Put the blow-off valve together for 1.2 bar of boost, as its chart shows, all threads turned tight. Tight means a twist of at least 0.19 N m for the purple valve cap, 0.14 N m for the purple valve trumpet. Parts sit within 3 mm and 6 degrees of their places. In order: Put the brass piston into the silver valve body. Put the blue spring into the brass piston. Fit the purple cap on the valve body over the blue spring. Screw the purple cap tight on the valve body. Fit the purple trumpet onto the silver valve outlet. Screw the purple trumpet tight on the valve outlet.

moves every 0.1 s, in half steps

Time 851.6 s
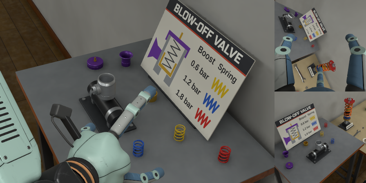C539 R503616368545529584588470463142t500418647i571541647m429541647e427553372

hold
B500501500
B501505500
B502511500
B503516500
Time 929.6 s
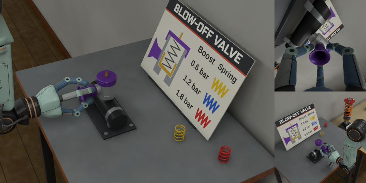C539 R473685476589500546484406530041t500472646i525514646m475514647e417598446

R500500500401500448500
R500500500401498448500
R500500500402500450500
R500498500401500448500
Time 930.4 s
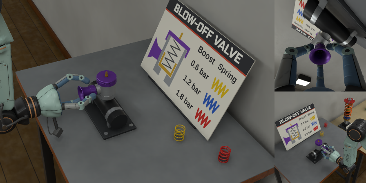C539 R473684476589500546454511588041t500472646i525514646m475514647e417597445

R500500500500500500500
R500500500
Rt500505500i496498500m504498500
hold
Rt500505500i496498500m504497500
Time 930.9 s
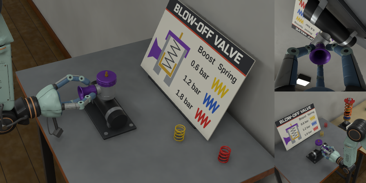C539 R473684476589500546454511588034t500475647i522513646m478513647e417597445

Rt500499500i496498500m504497500
Rt500499500i496498500m504497500
R500500500498500499500t500501500i499499500m501500500
R500500500505500503500t500510497i490494495m509495495
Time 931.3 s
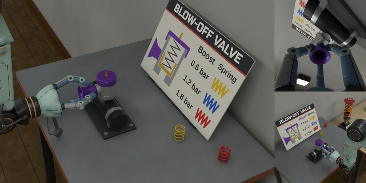C539 R473685476589500546454512588031t500475647i520512647m481511647e417597445

R500500500540500522500t500514495i485492492m514492492
R500500500579500541500t500515494i483490491m517491491
R500500500596500551500t500516492i480489489m519489489
R501500502599500552500t500518491i478488487m521487487
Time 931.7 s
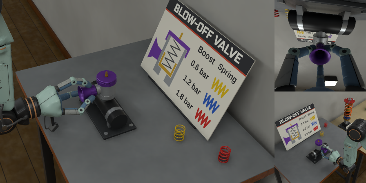C539 R473684476589500546458458580027t500478646i518510646m483510645e417597445

R501500502599500552500t500520490i475486485m523486485
R501500502599500552500t500522488i473485482m526484482
R501500502599500552500t500523488i472484481m528484481
R501500502598500550500
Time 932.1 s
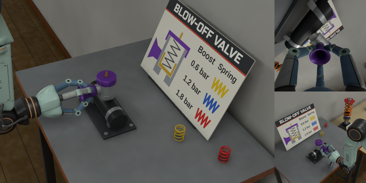C539 R473684476589500546491402518025t500479646i517510645m483510645e417597445

R501500502598500550500t500523488
R499500502599500552500
R499500502599500552500
R499500504599500552500
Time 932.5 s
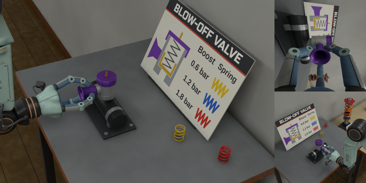C539 R473685476589500546523414455025t500479645i517511645m483510645e417597445

R499500504599500552500
R499500502599500552500
R499500502599500552500
R499498502599500552500
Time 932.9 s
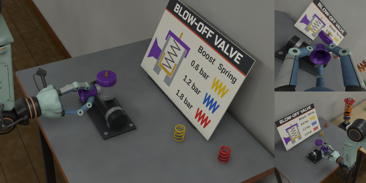C539 R473685476589500546545480413025t500479645i517511645m483510645e417597445

R499498502599500552500
R499498502598500550500
R499498502598500550500
R501498502599500552500t500521489i473484482m527484482
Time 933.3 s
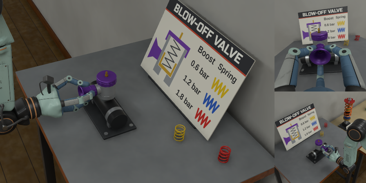C539 R473685476588500547535567434025t500480645i517511645m483511645e417598445

R501498502599500552500
R499498502594502549500
R499498502559502531500
R501498502522500510500
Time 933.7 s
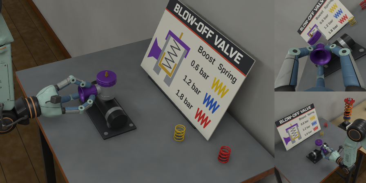C539 R473685476589500546510598480025t500480645i518511646m483511645e417597445

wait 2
Rt500511495i485492492m514491492
Rt500499500i499500500m501500500
R501500502498500499500t500498500i502501500m498501500
R501500502493500496500t500496500i503501500m497501500
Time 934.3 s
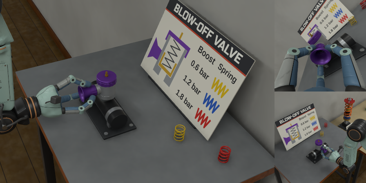C539 R473685476589500546510597480029t500478646i520513646m482512646e417597446

R501500502458500479500t500494500i504502500m495502500
R501500502423498458500t500494500i505502500m494503500
R500500500406498451500t500496501i505501501m495502501
R501500498404500449500
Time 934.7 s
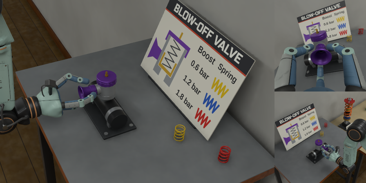C539 R473685476588500547536565432042t500471646i525515647m475515646e417598445

R500500500404500449500i501500501
R500500500404500449500
R500500500404500449500i499500500
R500500500404500449500
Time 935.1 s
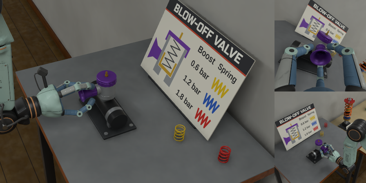C539 R473685476589500546546488412043t500471647i526515647m475515647e417598446

R500500500404500449500
R500500500404500449500
R500500500402500450500
R500500500402500450500
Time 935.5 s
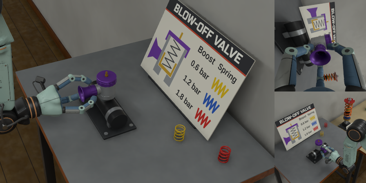C539 R473685476589500546527419448043t500471647i525515647m475515647e417598446

R500500500404498449500
R500500500404498451500
R500500500402500450500
R500500500404500449500
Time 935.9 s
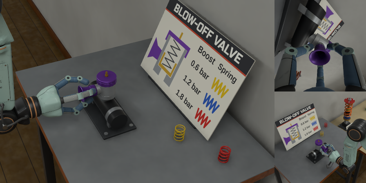C539 R473685476588500547491402517043t500471647i525515647m475515647e417597445

R500500500404500449500
R500500500404500449500
R500500500404500449500
R500500500404500449500
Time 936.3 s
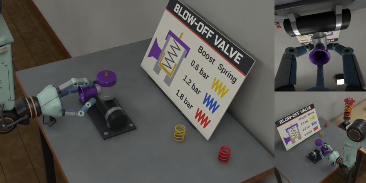C539 R473685476589500546464438570043t500471647i525515647m475515647e417598446

R500500500404500449500
R500500500404500449500
R500500500402500450500
R500500500409500452500
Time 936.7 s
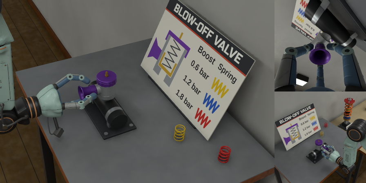C539 R473685476589500546455525586043t500471647i525515647m475515647e417597446

R500500500443500471500
R500500500480500489500
hold
hold
Rt500506500i494496499m505497500
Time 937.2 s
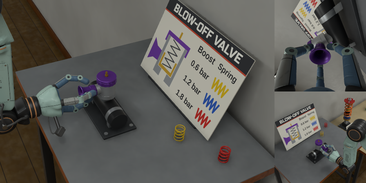C539 R473685476589500546458543580043t500471647i525515647m475515647e417598446

Rt500504499i496498498m503498499
Rt500510496i486492494m513492494
Rt500505500i496498500m504498500
Rt500498501i503501501
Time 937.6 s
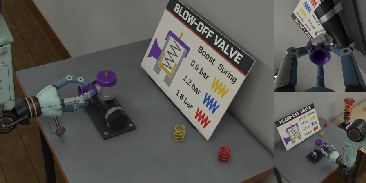C539 R473685476589500546458543580029t500476645i519512645m481511644e417598446

R500500500505500503500t500506498i492495497m507496498
R502500501537500520500t500516492i479487488m519489489
R502500499575500541500t500518491i478487487m520488487
R500500500594500549500m518489488
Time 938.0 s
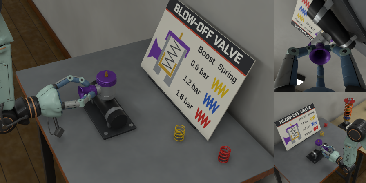C539 R473684476589500546455522586027t500477645i518510645m483510645e417597445

R500500500596500551500t500518491i477487486m521487487
R500500500596500551500t500521490i474486484m523485485
R500502500596500549500t500522489i473486482m524485483
R501502502596500551500
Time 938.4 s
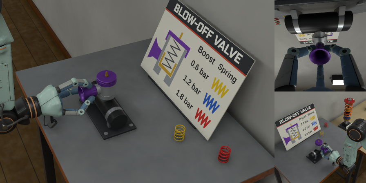C539 R473684476589500546464436568026t500478645i518510645m483510645e417598445

R501502502596500551500t500521489m524484483
R501500502596500551500
R499500502596500551500
R499500502594500551500
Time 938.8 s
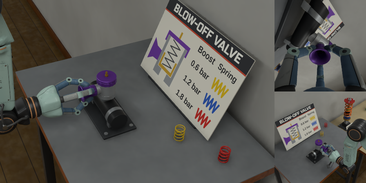C539 R474684476589500546497400506025t500478645i517510645m483510645e417597445

R499500502596500551500
R499500502596500551500
R499500502596500549500
R499500502596500549500
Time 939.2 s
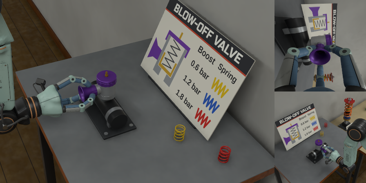C539 R474685476589500546531426440025t500479645i517511644m482510645e417597445

R499500504598500550500
R499500504596500551500
R499498504596500551500
R499498502596500549500
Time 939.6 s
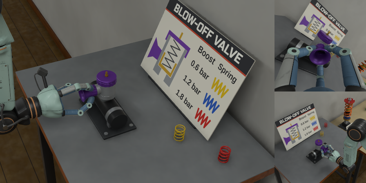C539 R474685476589501546546499411025t500479644i517511645m483510645e417597445

R499498502593500548500t500520490i475484483m526484482
R499498502583500542500
R499498502569500536500
R499498502564500533500t500519490i472488482m523481482
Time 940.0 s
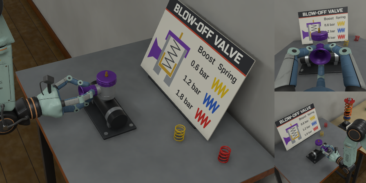C539 R474685476589500547536563431025t500479644i520507645m486513644e417598445

R501496502559500531500i470490482m521479483
R501496502537500518500
R501498502512500507500i469492482m519476483
hold
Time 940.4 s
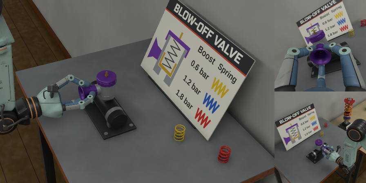C539 R474685476589500547525584452025t500480644i520507645m487515644e417598445

hold
Rt500510496i484495493m512489493
Rt500500499i499500500m501500500
Rt500498500i501501500m498501500
R498498499500500500500t500496500i502502500m496501500
R478500488t500488501i508507500m487503500
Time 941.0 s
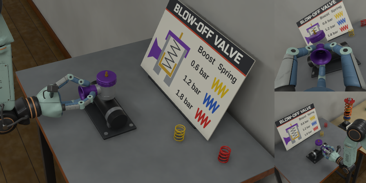C539 R473684476589500546525584452031t500477644i523508645m485517645e417598445

R456498478501500502500t500475502i521516501m474510501
R445486470498500507500t500474502i523517501m471511501
R448472472492500515500i516512501m480507501
R465456481488500522500t500492500
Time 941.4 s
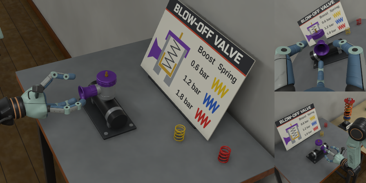C539 R463682471588506547521584450084t500450647i544524647m457527646e412591444

R485442492485500527500t500497500m497500500
R495438497482500532500
R498438499482500532500t500499500
R499440498484500532500
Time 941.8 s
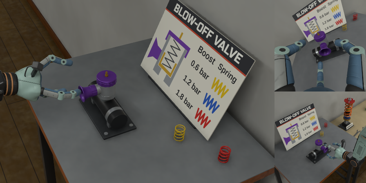C539 R461671470585527545505581441089t500448646i546526647m454527646e393566427

R499444498484500530500
R500456500486500525500
R498470501491500517500
R498486501495500510500
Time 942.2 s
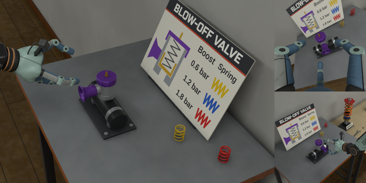C539 R460660469577549540489573433090t500447646i546526647m454527646e377556413

hold
R501500502
hold
hold
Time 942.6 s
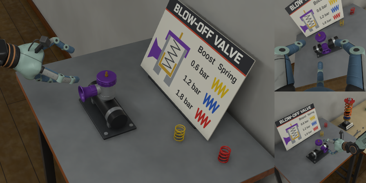C539 R460659470577550540488573432090t500447646i546526647m454527646e376556413

hold
hold
hold
hold
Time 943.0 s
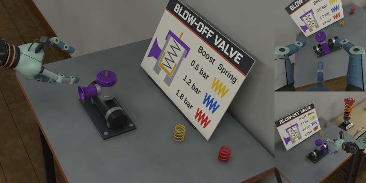C539 R460660470577550540488573432090t500447646i546526647m454527646e376556413

hold
hold
hold
hold
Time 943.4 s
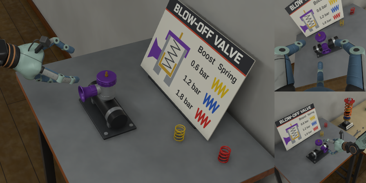C539 R460660470577550540488573432090t500447646i546526647m454527646e376556413

done
